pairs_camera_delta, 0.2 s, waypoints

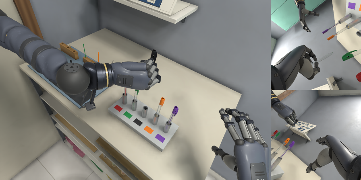R 227 112 432, -10 -37 93, 4 -93 -36, 96, tips 15 -12 123, 21 106 124, 4 106 125, -13 107 122, -28 104 102. L 48 -66 479, 53 -50 68, -84 -43 34, 0, tips 18 -36 106, 19 -53 108, 7 -44 64, -10 -42 57, -22 -42 52. Base. Camera 553, 8 -68 -72

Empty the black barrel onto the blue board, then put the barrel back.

R: position x=+0 y=+0 z=+0 thumb thumb_x=+0 thumb_y=+0 thumb_z=+0 index index_x=+0 index_y=+0 index_z=+0 middle middle_x=+0 middle_y=+0 middle_z=+0 ring ring_x=+0 ring_y=+0 ring_z=+0 little little_x=+0 little_y=+0 little_z=+0 | L: position x=+6 y=+31 z=+22 rotation rx=+0.3 ry=+5.3 rz=+3.3 grip=+1 thumb thumb_x=+0 thumb_y=-3 thumb_z=-2 index index_x=+0 index_y=+4 index_z=-1 middle middle_x=+0 middle_y=+0 middle_z=+0 ring ring_x=+0 ring_y=+1 ring_z=+0 little little_x=+0 little_y=+0 little_z=+0 | base forward=+0 left=+0 turn_left=+0.0
